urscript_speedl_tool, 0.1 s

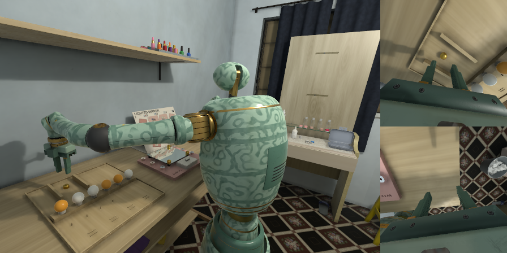R 194 356 1264, 0 100 1, 47 -1 88, 62. L -526 403 687, 1 100 1, 98 0 -20, 36. Base. Camera 500, 1 26 97, 100 -5 0

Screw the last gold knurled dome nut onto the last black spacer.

speedl(in_tool([0.000, 0.000, 0.000, 0.00, 0.00, 0.00]), a=5) # right
rq_move(112) # right
speedl(in_tool([0.000, 0.000, 0.000, 0.00, 0.00, 0.00]), a=5) # left
rq_move(171) # left
set_base([0.000, 0.000, 0.00])
